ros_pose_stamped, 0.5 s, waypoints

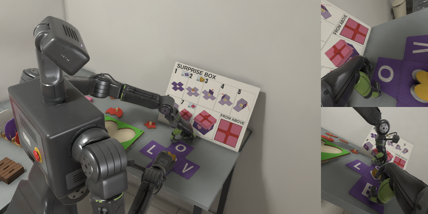R 408 -30 15, 32 39 -87, 84 31 45, 13, tips 17 27 106, 17 67 108, 7 43 74, -10 40 66, -21 39 60. L 589 35 -1, -11 5 -99, -85 51 12, 22, tips 17 -21 106, 17 -73 107, 6 -43 75, -10 -40 66, -21 -39 59. Base. Camera -274 -783 1040, 54 61 -58, 77 -63 5
right_pose: {position: {x: 0.4077, y: -0.0299, z: 0.0148}, orientation: {x: 0.526, y: 0.810, z: 0.257, w: 0.030}}
right_gripper: {position: 0.0131}
right_thumb: {thumb_x: 0.0173, thumb_y: 0.0271, thumb_z: 0.1061}
right_index: {index_x: 0.0174, index_y: 0.0673, index_z: 0.1077}
right_middle: {middle_x: 0.0067, middle_y: 0.0432, middle_z: 0.0741}
right_ring: {ring_x: -0.0098, ring_y: 0.0404, ring_z: 0.0663}
right_little: {little_x: -0.0211, little_y: 0.0391, little_z: 0.0598}
left_pose: {position: {x: 0.5895, y: 0.0350, z: -0.0014}, orientation: {x: 0.493, y: -0.868, z: -0.051, w: 0.036}}
left_gripper: {position: 0.0222}
left_thumb: {thumb_x: 0.0167, thumb_y: -0.0208, thumb_z: 0.1061}
left_index: {index_x: 0.0166, index_y: -0.0728, index_z: 0.1072}
left_middle: {middle_x: 0.0064, middle_y: -0.0432, middle_z: 0.0747}
left_ring: {ring_x: -0.0096, ring_y: -0.0404, ring_z: 0.0657}
left_little: {little_x: -0.0208, little_y: -0.0388, little_z: 0.0594}
base: {forward: 0.0000, left: 0.0000, turn_left: 0.000}

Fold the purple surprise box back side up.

right_pose: {position: {x: 0.4082, y: -0.0296, z: 0.0096}, orientation: {x: 0.526, y: 0.811, z: 0.255, w: 0.033}}
right_gripper: {position: 0.0152}
right_thumb: {thumb_x: 0.0172, thumb_y: 0.0256, thumb_z: 0.1068}
right_index: {index_x: 0.0172, index_y: 0.0675, index_z: 0.1075}
right_middle: {middle_x: 0.0067, middle_y: 0.0432, middle_z: 0.0742}
right_ring: {ring_x: -0.0098, ring_y: 0.0405, ring_z: 0.0658}
right_little: {little_x: -0.0213, little_y: 0.0392, little_z: 0.0592}
left_pose: {position: {x: 0.5741, y: 0.0321, z: -0.0034}, orientation: {x: 0.489, y: -0.870, z: -0.057, w: 0.036}}
left_gripper: {position: 0.0224}
left_thumb: {thumb_x: 0.0167, thumb_y: -0.0206, thumb_z: 0.1062}
left_index: {index_x: 0.0166, index_y: -0.0724, index_z: 0.1073}
left_middle: {middle_x: 0.0064, middle_y: -0.0431, middle_z: 0.0745}
left_ring: {ring_x: -0.0097, ring_y: -0.0404, ring_z: 0.0655}
left_little: {little_x: -0.0214, little_y: -0.0388, little_z: 0.0594}
base: {forward: -0.0002, left: -0.0001, turn_left: 0.000}
